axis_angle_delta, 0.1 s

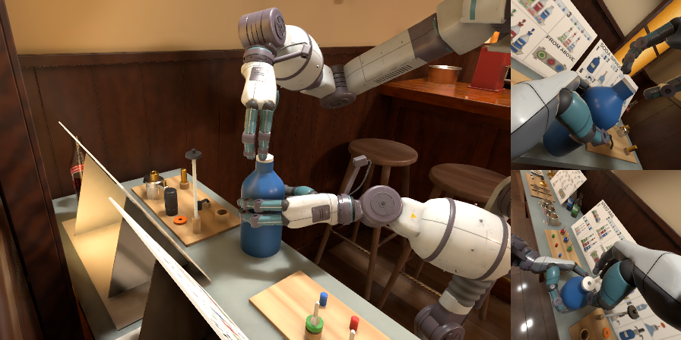R 580 -255 256, 0 0 -100, 50 87 0, 47, tips 22 24 153, 30 92 154, 5 91 154. L 572 -254 128, 46 -87 -17, -88 -47 0, 88, tips 23 -6 154, 31 -114 155, 7 -114 154. Base. Camera 845 367 498, -35 -85 -40, -93 36 3

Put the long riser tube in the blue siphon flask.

right position: 3.9 -2.3 1.3; rotation: 0.67 0.73 0.13 0.1; gripper: 5.0; thumb: 0.0 -0.1 0.0; index: 0.0 0.1 0.0; middle: 0.0 0.1 0.0
left position: 0.0 0.0 -0.5; rotation: 0.46 0.85 0.24 0.3; gripper: 7.3; thumb: -0.2 -3.7 -0.4; index: -0.1 2.4 -0.1; middle: 0.0 1.4 -0.1
base: 0.0 0.0 0.0
